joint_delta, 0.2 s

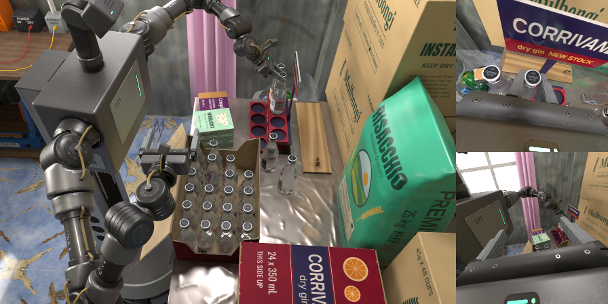R joints 44 55 -4 140 -44 37 -82, 328 -158 552, -11 99 -7, 99 12 11, 110. L joints 95 75 -107 117 -38 -38 -57, 577 475 275, 76 10 -65, 13 -99 1, 29. Torso joints 802. Base. Camera 585 -768 1279, -11 62 -78, 98 20 1

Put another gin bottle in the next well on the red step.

R498501502501501501500500 L491501498500515495491471 B500500500
